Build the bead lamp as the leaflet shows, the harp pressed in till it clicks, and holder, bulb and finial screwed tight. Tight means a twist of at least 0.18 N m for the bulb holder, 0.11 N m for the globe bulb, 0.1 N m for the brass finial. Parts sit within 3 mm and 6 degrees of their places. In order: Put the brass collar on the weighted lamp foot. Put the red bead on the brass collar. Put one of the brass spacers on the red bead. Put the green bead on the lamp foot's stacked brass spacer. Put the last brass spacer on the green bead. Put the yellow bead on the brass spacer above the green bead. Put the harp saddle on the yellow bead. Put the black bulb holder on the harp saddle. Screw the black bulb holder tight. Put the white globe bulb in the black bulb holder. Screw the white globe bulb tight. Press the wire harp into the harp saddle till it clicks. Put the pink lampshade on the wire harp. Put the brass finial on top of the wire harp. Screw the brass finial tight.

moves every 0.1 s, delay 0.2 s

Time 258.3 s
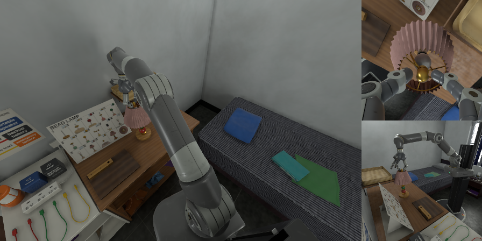C547 R423639419500600500522500598031t500472675i530617664m500527678r470614666e479563337

R502499500t500499501i500504496r500503497
Ri500505496r500501499
Rr500503497
Ri500505496
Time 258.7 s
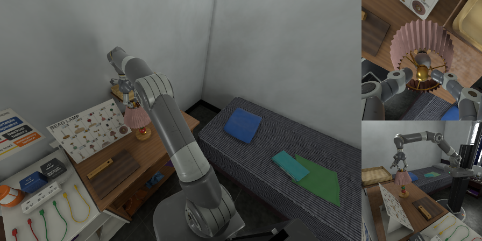C547 R423638419500600500522500598032t500472676i530620661m500527678r470622660e479562337

Ri500502498
Rt500506500m500495500r500503498
hold
Rt500506500m500494500
Rt500506500m500494500
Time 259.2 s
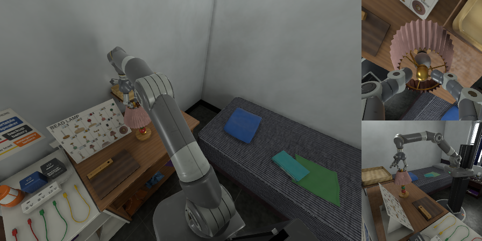C547 R423638419500600500522500598030t500472676i530623659m500526678r470623659e479562337

Rt500506500m500494500
Rt500503500m500500499
Rt500509496i500501499m500485494r500498502
Rt500520491i500498502m500469485r500493506
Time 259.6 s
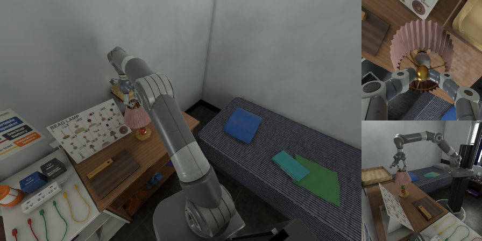C547 R423638419500600500522500598018t500479677i530622659m500521679r470624657e479562337

Rt500529485i500494505m500455475r500493506
Ri500492507r500492506
R500499500500501500500i500492506m500456475r500492506
R500500500500505500500t500528486i500493505r500492506
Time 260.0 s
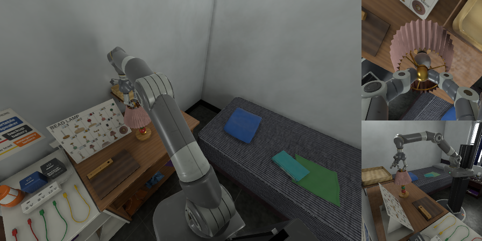C547 R423639419500600500522500598015t500481676i530618663m500519678r470618662e479562337

R500500500500508500500i500494504r500492505
R500500500500509500500i500494504m500457475r500492505
R500500500499509500500i500495503r500492505
R501500500499509500500i500496502r500492505
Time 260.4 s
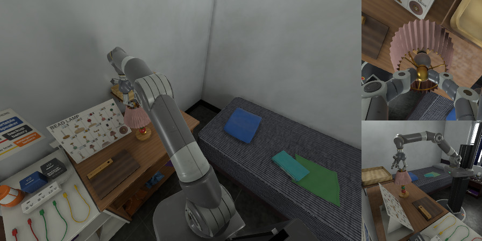C547 R423639419500600500530500596014t500481676i530609669m500519678r470608669e479562337

R500500500500507500500r500492504
Ri500496502r500495502
Ri500495502r500497501
Ri500495502r500497501
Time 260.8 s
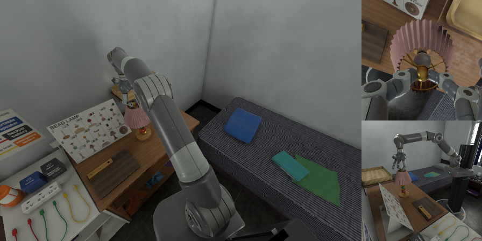C547 R423639419500600500539500592014t500481676i530604672m500519678r470599675e478563337

Ri500496502
Rt500518492i500499501m500472487r500499501
Rt500503499i500502499m500495499r500501500
Rt500499500m500501500r500502499
Rt500498500m500502500
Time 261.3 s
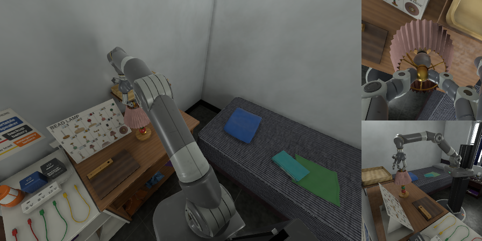C547 R423639419500600500539500592015t500480676i530598675m500519678r470596676e478563337

R501501500t500497500m500503500
Rt500493500i500505498m500505500r500505497
Rt500493500i500514492m500506500r500515492
Ri500516489m500503500r500516490
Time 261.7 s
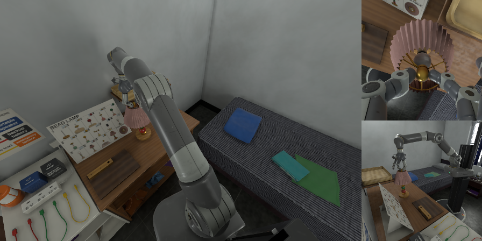C547 R423639419500600500540500592022t500477676i530601674m500522678r470597675e478563337

Ri500515489r500516489
Rt500499500i500511491r500513490
R500495500i500507494
R500484500i500504496r500506495
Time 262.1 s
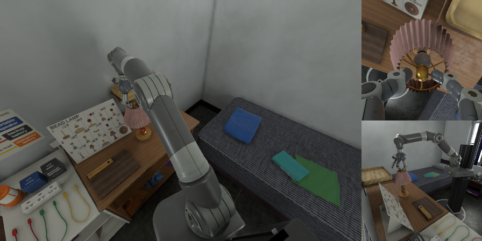C547 R423639419500600500540500592032t500471676i530619662m500527678r470616664e478563337

R504476499501499501500r500504497
R515478498503497503500
R526484497505495506500
R534490496507493508500i500501500
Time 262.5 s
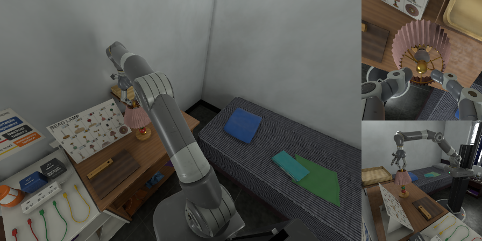C547 R425632419498600501539499592032t500471676i530624657m500526678r470625657e479561336

R538494495509492510500
R540498495509491511500
R542501496509490512500
R541506499508489513500
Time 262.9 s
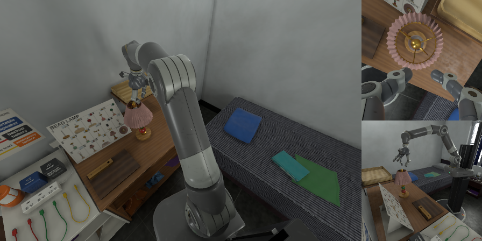C547 R439628417485598512528492596032t500471676i530625656m500526678r470625657e494545325

R538512502508489513500
R533519506508489513500
R529526509507488513500
R525534513506488513500
